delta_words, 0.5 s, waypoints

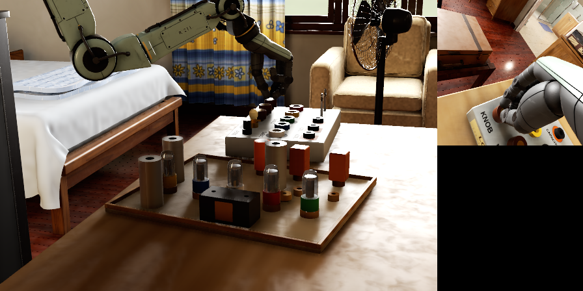R 128 340 1638, 0 100 1, 94 -1 34, 0, tips 20 47 148, 30 66 149, 8 64 148, -13 48 78. Camera 433, -1 28 96, 100 2 0

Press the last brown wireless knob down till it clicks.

R left 1 down 16 near 1 tipaway 0t500504499i500499500m500500501r500501494
